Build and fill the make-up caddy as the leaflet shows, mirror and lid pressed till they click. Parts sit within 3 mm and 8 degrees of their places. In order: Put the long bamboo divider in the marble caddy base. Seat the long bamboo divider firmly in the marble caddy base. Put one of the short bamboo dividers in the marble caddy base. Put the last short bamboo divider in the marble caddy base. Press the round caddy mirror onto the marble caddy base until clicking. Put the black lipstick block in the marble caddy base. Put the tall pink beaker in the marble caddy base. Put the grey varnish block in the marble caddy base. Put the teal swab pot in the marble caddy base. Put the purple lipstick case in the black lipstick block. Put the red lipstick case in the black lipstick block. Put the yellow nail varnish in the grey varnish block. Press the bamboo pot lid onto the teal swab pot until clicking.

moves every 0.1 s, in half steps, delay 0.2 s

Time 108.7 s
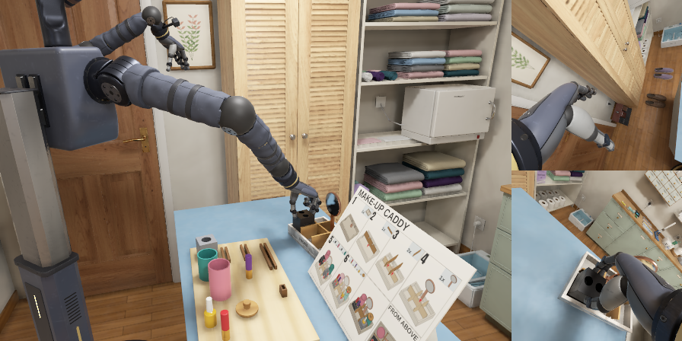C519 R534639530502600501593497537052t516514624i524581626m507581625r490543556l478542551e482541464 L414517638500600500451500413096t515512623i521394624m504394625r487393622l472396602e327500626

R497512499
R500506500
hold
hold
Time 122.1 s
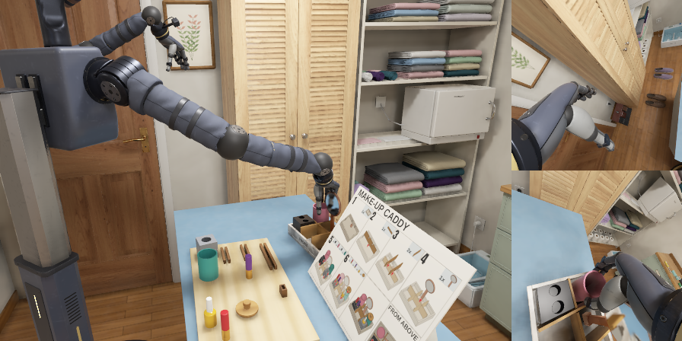C519 R551635537500600501539499592051t515512625i524579626m506578626r490543556l478541551e478560480 L414517638500600500451500413096t515512623i521394624m504394625r487393622l472396602e327500626

Rt500510499r500500499
Rl500500499
Rt500509499
Rt500508499i500497499m500495498
Rr500500501l500500501
Rt500504500i500498500m500497500l500500501
Rt500501500i500500501m500500501r499500500l501500500
Rt500499500i500501500m500501500r500500499l500500499
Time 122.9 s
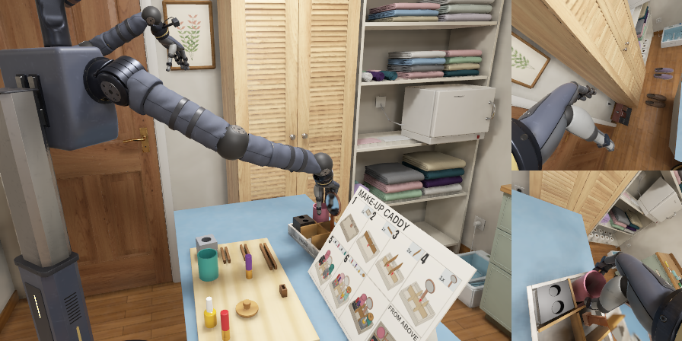C519 R551636537500600501539499592051t515512624i524579625m506578625r490543557l478541551e478560480 L414517638500600500451500413096t515512623i521394624m504394625r487393622l472396602e327500626

Rt500498500i500503500m500503500
Rt500496500i500504500m500504500
R500500500500502500500t500493500i500507500m500508500r500499502l500500501
Rt500493500i500508500m500509500r500500504l501499504
Rr500499503l501499503
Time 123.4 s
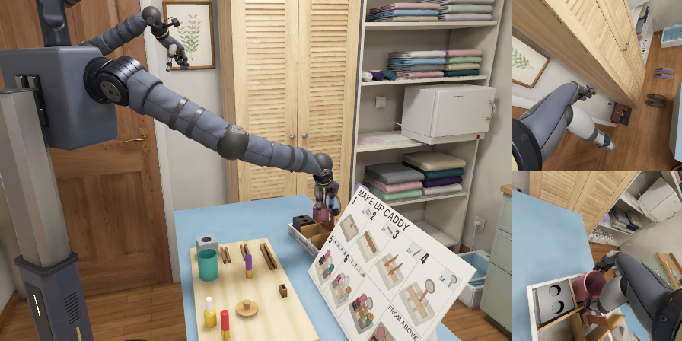C519 R551636537500600501540499592061t515508625i524584626m506583626r490542556l478541551e478560480 L414517638500600500451500413096t515512623i521394624m504394625r487393622l472396602e327500626

Rt500498500r500499506l501498505
Ri499501500l500500503
Rr500499505l500500503
Rr500499503l500500502
